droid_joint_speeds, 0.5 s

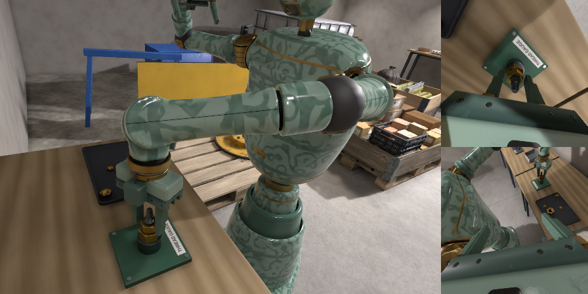R joints 77 71 -8 123 -78 113 -43, 301 -240 389, 13 77 -62, 98 -20 -4, 110. L joints 111 22 -117 60 -96 91 -145, 626 203 76, 1 0 -100, -48 88 0, 42. Torso joints 292. Camera 763 568 476, -53 -69 -50, -83 54 13

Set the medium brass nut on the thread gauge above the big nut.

[0.00, 0.00, 0.00, 0.00, 0.00, 0.00, 0.00, 0.00, 0.18, -0.02, 0.01, -0.01, -0.01, 0.21, 1.02, 0.62, 0.000]
